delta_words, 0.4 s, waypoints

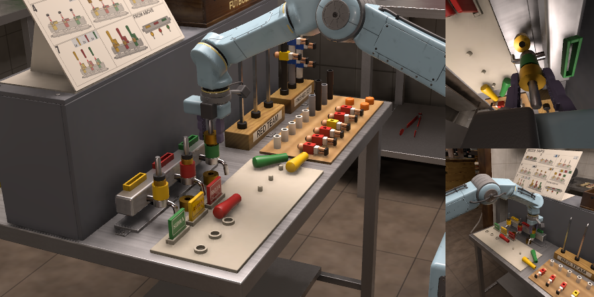R -37 633 1557, 1 100 0, -86 0 51, 35. Base. Camera 741, -2 39 92, 100 4 0

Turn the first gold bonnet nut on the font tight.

R left 13 up 1 near 8 cw 50 close 9 B500500500
